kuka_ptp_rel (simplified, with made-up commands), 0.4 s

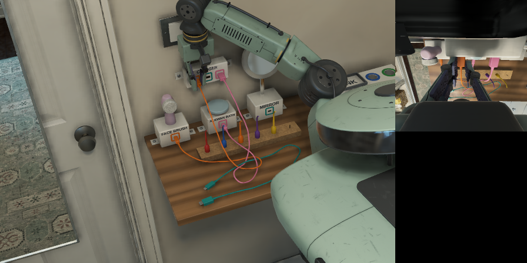R joints 31 119 -73 67 105 -109 48, 795 76 188, 15 -1 -99, -8 -100 0, 16. Torso joints 589. Base. Camera -371 500 1012, 73 -26 -63, -40 -91 -9

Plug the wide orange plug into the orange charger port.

PTP_REL {A1 0.12, A2 0.12, A3 0.22, A4 0.12, A5 0.18, A6 -0.22, A7 0.14}
GRIP(31.1)
SET_base({forward -0.3, left 0.0, turn_left 0.00})
